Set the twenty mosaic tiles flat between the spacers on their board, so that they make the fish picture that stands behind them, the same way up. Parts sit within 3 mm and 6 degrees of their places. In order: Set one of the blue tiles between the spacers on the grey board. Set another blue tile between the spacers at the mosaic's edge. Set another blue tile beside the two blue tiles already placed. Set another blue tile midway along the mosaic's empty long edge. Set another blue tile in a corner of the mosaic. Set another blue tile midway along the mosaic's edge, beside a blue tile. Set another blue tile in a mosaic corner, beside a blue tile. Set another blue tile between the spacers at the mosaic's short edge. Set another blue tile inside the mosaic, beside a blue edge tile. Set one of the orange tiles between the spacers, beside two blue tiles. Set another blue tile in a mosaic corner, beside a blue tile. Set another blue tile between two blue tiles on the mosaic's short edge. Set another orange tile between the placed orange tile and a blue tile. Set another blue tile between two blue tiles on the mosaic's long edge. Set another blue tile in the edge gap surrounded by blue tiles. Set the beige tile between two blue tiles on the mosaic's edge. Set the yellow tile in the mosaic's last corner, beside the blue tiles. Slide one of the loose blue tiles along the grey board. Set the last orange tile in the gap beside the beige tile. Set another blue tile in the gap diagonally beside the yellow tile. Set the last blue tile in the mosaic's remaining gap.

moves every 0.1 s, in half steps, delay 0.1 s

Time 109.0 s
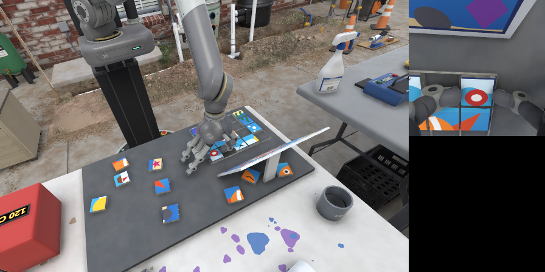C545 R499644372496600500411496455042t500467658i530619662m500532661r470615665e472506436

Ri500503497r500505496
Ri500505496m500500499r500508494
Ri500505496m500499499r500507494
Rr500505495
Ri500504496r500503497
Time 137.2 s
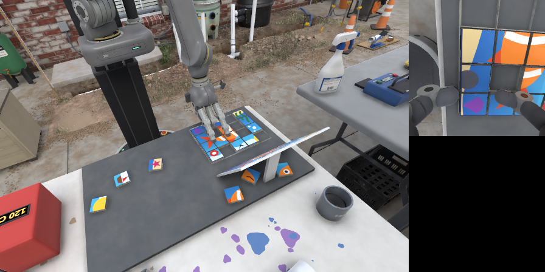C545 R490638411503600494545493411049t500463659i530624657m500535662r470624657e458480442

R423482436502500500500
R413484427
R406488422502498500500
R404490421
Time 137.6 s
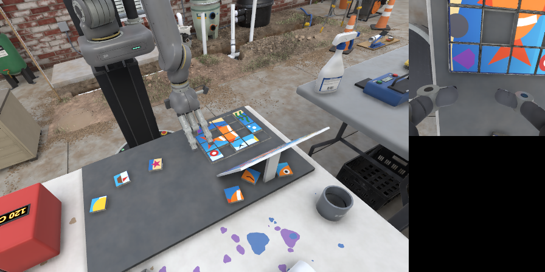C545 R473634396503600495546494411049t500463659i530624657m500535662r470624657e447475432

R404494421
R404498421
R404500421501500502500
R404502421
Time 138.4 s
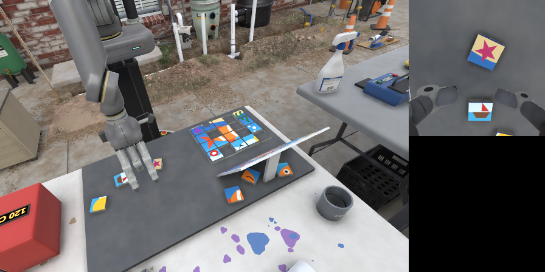C545 R428635359502600496548496412049t500463659i530624657m500535662r470625657e411479405

R447516456500500502500
R466516471
R481512483
hold
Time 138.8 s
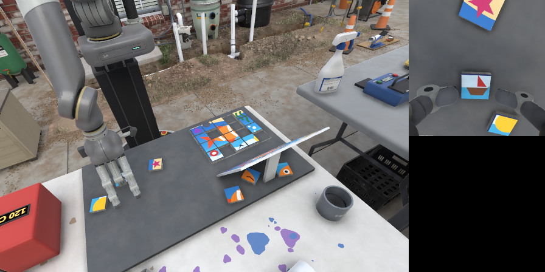C545 R419639352502600497548496412049t500463659i530624657m500535662r470625657e406483401

R500500500500500500500
hold
hold
R500516502
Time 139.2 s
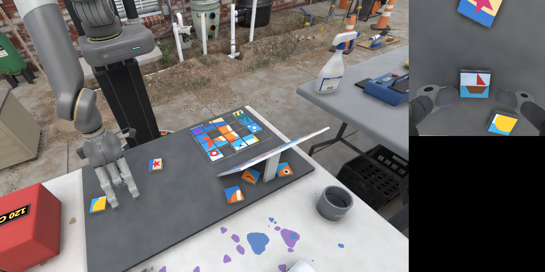C545 R419639351502600497548496412049t500463659i530624657m500535662r470625657e406484400

R500528502
R500526500
R500518500
R500510502
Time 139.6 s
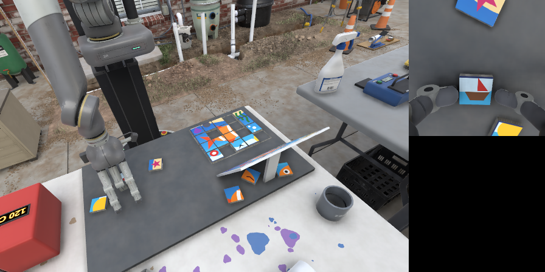C545 R419644351502600497548496412049t500463659i530624657m500535662r470625657e406487398

hold
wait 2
Rt500505499m500495499
hold
hold
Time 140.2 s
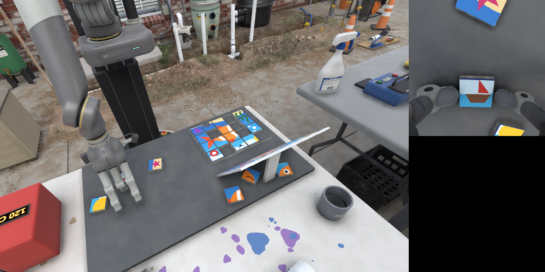C545 R419645352502600497548496412048t500463659i530624657m500534661r470625657e406488398

Rm500494499
Rt500503499m500498499
Rt500503499i500497503m500497499r500497503
Ri500494505m500498499r500494505
hold
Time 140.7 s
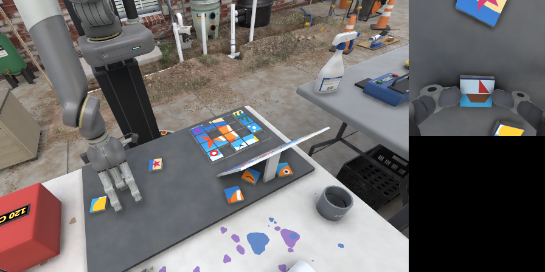C545 R419645352502600497548496412040t500467658i530623658m500530660r470624658e406488398

hold
R500486500i500496503r500496503
R502470500
R516468504500508500500
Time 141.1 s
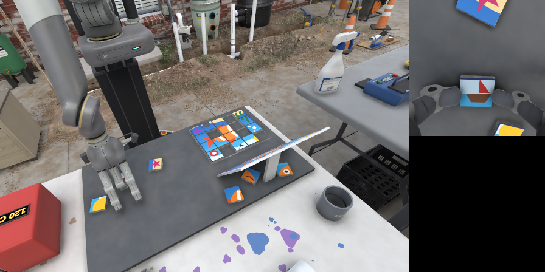C545 R419644352502600497548496412039t500467658i530618663m500530660r470618662e406487398

R535476510500520500500
R562480517500532500500
R585482525502542500500
R604484529502550500500
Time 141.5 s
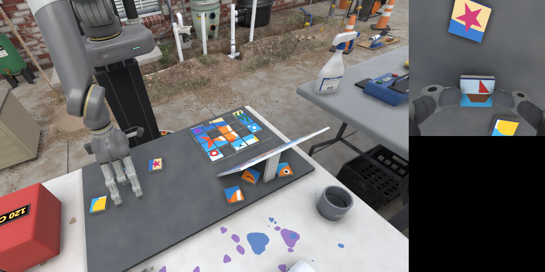C545 R426638354502600496534496406039t500467658i530616664m500530660r470616664e413482403

R614486532502554500500
R617490535501556502500
R619494535500558500500
R620496533500558500500
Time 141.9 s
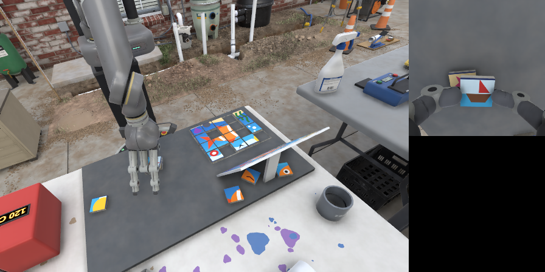C545 R451635361499600498493498400039t500468658i530616664m500530660r470616664e434482413

R617500535500556500500
R617504535500556500500
R617506535500558498500
R618510533500556498500
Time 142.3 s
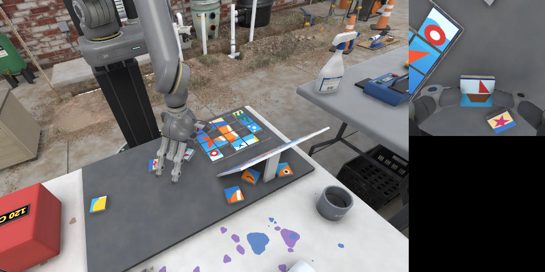C545 R477635369498600498450498413039t500468658i530616664m500530660r470616664e454488425

R616514532500556498500
R600516530500548498500
R579518523499538498500
R552516515499528498500
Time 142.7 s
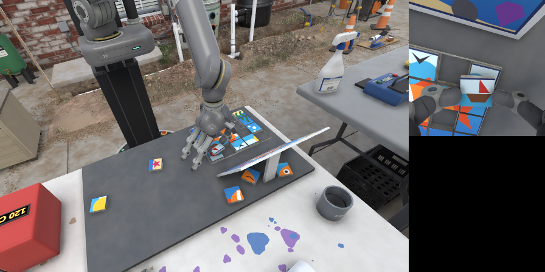C545 R502638376498600500419499441039t500468658i530616664m500530660r470616664e468498436

R531514508500518500500
R516510504500510500500
hold
hold
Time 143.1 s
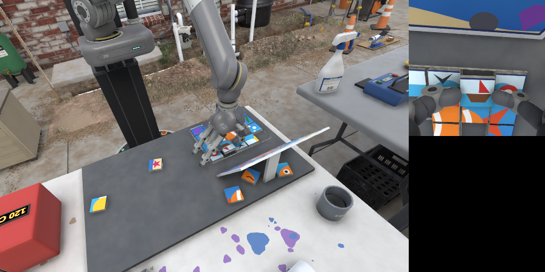C545 R511641378498600499410498456039t500468658i530616664m500530660r470616664e473504440

hold
R499502498
R499506496
R499508496
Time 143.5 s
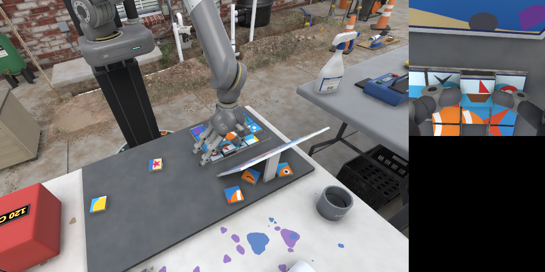C545 R511641378499600499411498455039t500468658i530616664m500530660r470616664e473505439

R499508498
R500506500
R500506500
hold
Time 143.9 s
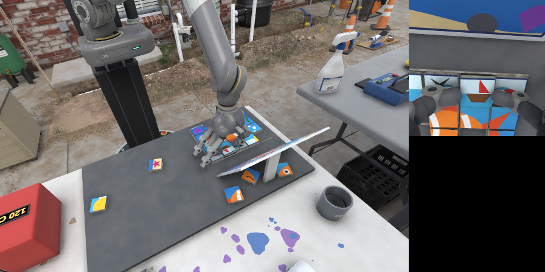C545 R511643378499600499411498455039t500468658i530616664m500530660r470616664e473506439

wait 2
Ri500499501m500498499r500499501
Rt500501500i500499500m500499500r500499500
Rt500499500i500500499m500501500r500500499
Rt500498500i500501499m500502500r500501499
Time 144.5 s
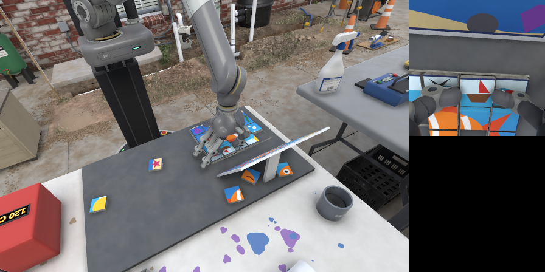C545 R511643378499600499411498455039t500468658i530615665m500530660r470615665e473506439

hold
Ri500505497r500505497
Ri500506495r500506495
Ri500506495r500506495
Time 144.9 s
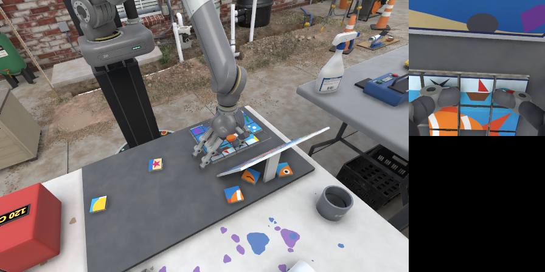C545 R511643378499600499411498455043t500466658i530618662m500532661r470618662e473506439

Ri500505496r500505496
hold
hold
R500484502t500496501m500503501
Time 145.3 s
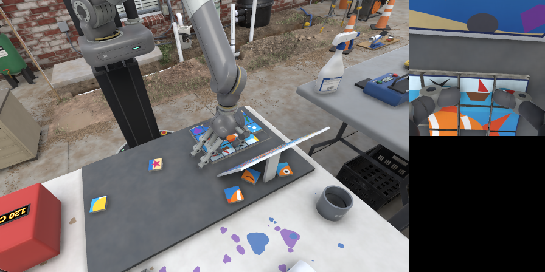C545 R511643378499600499411498455043t500466658i530625657m500532661r470625657e473506439

R498470501
R484470496500502500500t500497501m500503501
R465478492500506500500
R439482487500510500500
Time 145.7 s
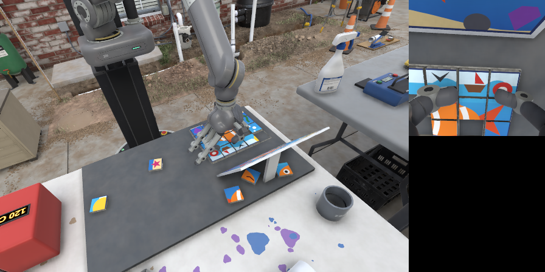C545 R508638377499600499410498456049t500463659i530624657m500535662r470624657e472502440

R417482486500512502500i500500499
R399486482500514502500
R388490479501516502500i500501499
R382496478501516502500
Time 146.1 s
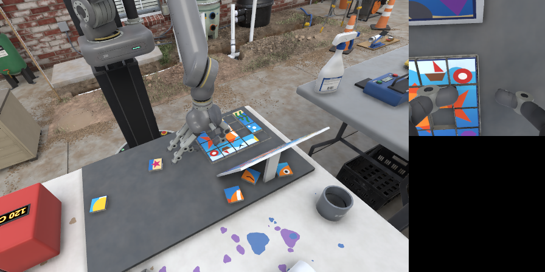C545 R488635374498600499406498466050t500462659i530624657m500535662r470624657e466494437

R382500478500516502500
R382504478500518502500
R386508478500518502500
R402512480500514502500
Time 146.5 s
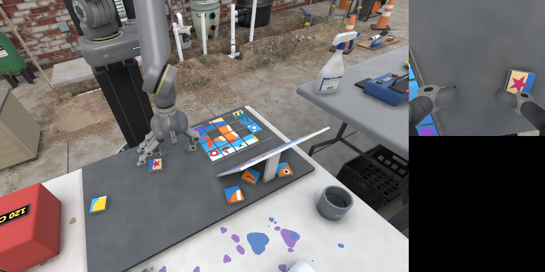C545 R462635369497600499402497478050t500462659i530625657m500535662r470624657e457488429

R421514485500512502500
R445516491500508502500
R466514494500506502500
R486508497
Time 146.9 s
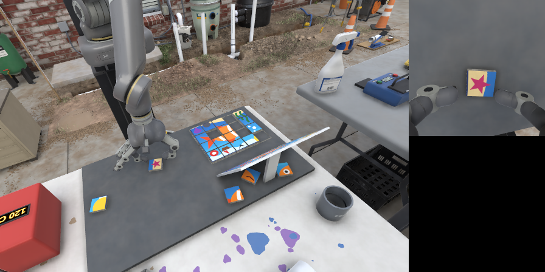C545 R446638365497600499401496486050t500462659i530625657m500535662r470624657e450487422

R496504499
hold
hold
R500512500
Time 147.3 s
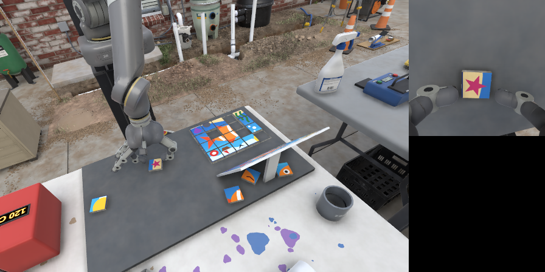C545 R445639365496600499401496487050t500462659i530625657m500535662r470624657e450488421

R500524502
R500526500
R500518500
R498510501
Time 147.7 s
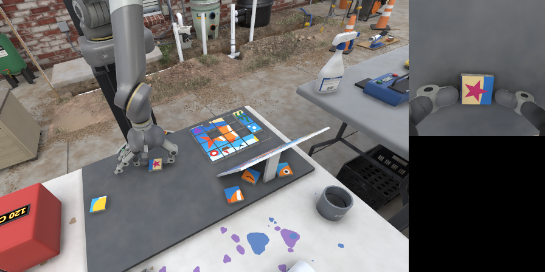C545 R445644365496600499401496487050t500462659i530625657m500535662r470624657e450491419

hold
hold
hold
Rt500505499m500495499
hold
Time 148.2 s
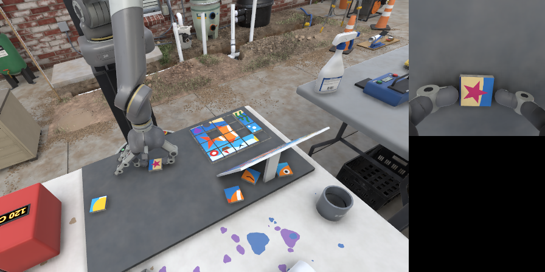C545 R445644365496600499401496487049t500463659i530625657m500535662r470624657e450491418

hold
Rt500502499m500495499
Rt500506499m500494499
Rt500504499i500498502m500497499r500499501
Ri500495505r500497502
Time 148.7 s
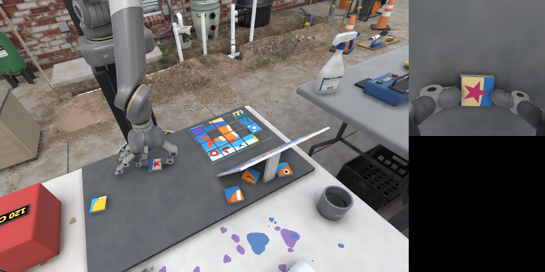C545 R445644365496600499401496487039t500467658i530625657m500530661r470624657e450491418

R500500500r500496503
Rr500497503
Rr500494504
hold
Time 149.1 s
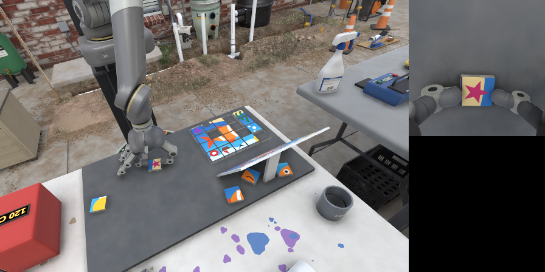C545 R445644365496600499401496487039t500468658i530619662m500530661r470621661e450491418

hold
R500484500
R502470500500498500500
R512470509500490500500i500501499r500499501
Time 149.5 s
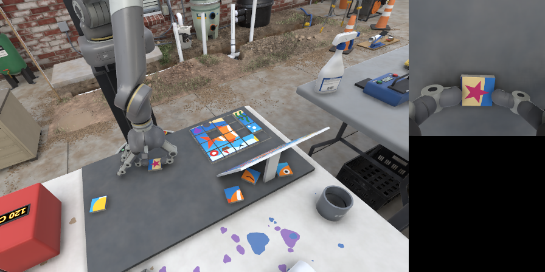C545 R445642365496600499401496487039t500468658i530618663m500530661r470615664e450489420

R527476523502478500500
R548480540501462502500
R565482555500450502500
R579484566500442500500
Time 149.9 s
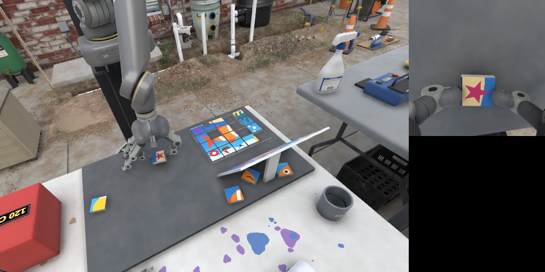C545 R451637370496600499405495470039t500468658i530616664m500530661r470614665e451485425

R587486573500434500500
R591490576500432502500
R592494578500432502500
R592498578500432500500
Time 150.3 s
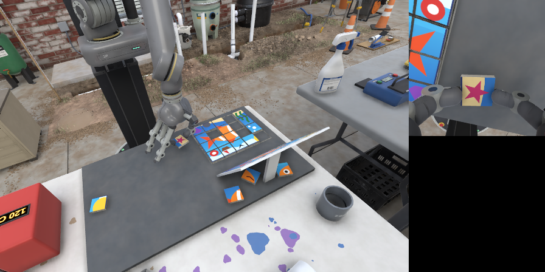C545 R470634386496600496431494428039t500468658i530616664m500530661r470614665e456480437

R591500576500432500500
R591502576500432500500
R593506576500432500500
R591510576500432498500
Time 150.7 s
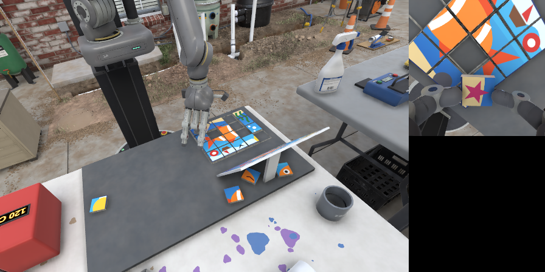C545 R491634403498600494477494403039t500468658i530616664m500530661r470614665e461480447

R585514572500434498500
R575516564500442500500
R561516552500454500500
R543516535500468498500
